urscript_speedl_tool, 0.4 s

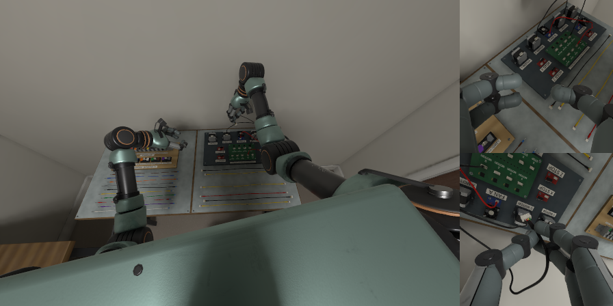R 20 554 523, -25 97 -1, -83 -21 -52, 0, tips 0 -5 147, 12 6 148, -12 2 148. L -208 544 395, 55 67 51, 68 0 -73, 30, tips 0 24 130, 12 -23 131, -12 -23 130. Base. Camera 812, 0 86 51, 100 0 0

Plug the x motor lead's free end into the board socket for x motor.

speedl(in_tool([0.049, 0.001, 0.016, -0.10, -0.41, 0.51]), a=5) # right
rq_move(254) # right
set_thumb([0.000, 0.000, 0.000]) # right
set_index([0.000, 0.000, 0.000]) # right
set_middle([0.000, 0.000, 0.000]) # right
speedl(in_tool([0.000, 0.000, 0.000, 0.00, 0.00, 0.00]), a=5) # left
rq_move(195) # left
set_thumb([0.000, 0.000, 0.000]) # left
set_index([0.000, 0.000, 0.000]) # left
set_middle([0.000, 0.000, 0.000]) # left
set_base([0.000, 0.000, 0.000])
